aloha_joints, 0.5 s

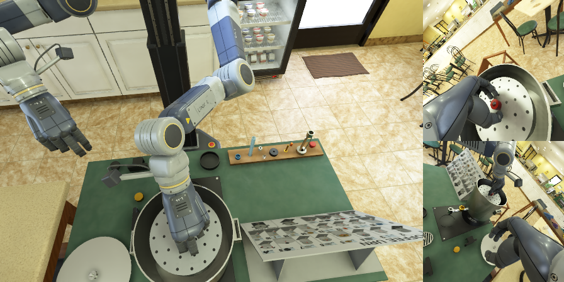R joints 63 82 -80 108 80 -65 9, 482 -187 367, 0 0 -100, 81 58 0, 28, tips 15 25 124, 23 69 126, 6 68 126, -10 40 66, -21 39 60. L joints -2 66 -44 48 12 -78 50, 699 56 290, 0 0 -100, -96 -27 0, 36, tips 15 -21 124, 24 -72 126, 6 -72 125, -10 -41 65, -21 -38 59. Torso joints 675. Base. Camera 830 113 807, -59 4 -81, 10 100 -2
[-0.038, 1.149, -0.767, 0.839, 0.213, -1.356, 0.868, 0.37, 0.015, -0.021, 0.124, 0.024, -0.072, 0.126, 0.006, -0.072, 0.125, -0.010, -0.041, 0.065, -0.021, -0.038, 0.059, 1.098, 1.438, -1.395, 1.889, 1.396, -1.136, 0.165, 0.29, 0.015, 0.025, 0.124, 0.023, 0.069, 0.126, 0.006, 0.068, 0.126, -0.010, 0.040, 0.066, -0.021, 0.039, 0.060, 0.675, 0.000, 0.000, 0.000]

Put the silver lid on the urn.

[-0.046, 1.255, -0.722, 0.861, 0.242, -1.476, 0.818, 0.37, 0.015, -0.021, 0.124, 0.024, -0.072, 0.126, 0.006, -0.072, 0.125, -0.010, -0.040, 0.066, -0.021, -0.039, 0.060, 1.098, 1.438, -1.395, 1.890, 1.396, -1.136, 0.165, 0.30, 0.015, 0.025, 0.124, 0.023, 0.069, 0.126, 0.006, 0.068, 0.126, -0.010, 0.040, 0.066, -0.021, 0.039, 0.059, 0.675, 0.000, 0.000, 0.000]
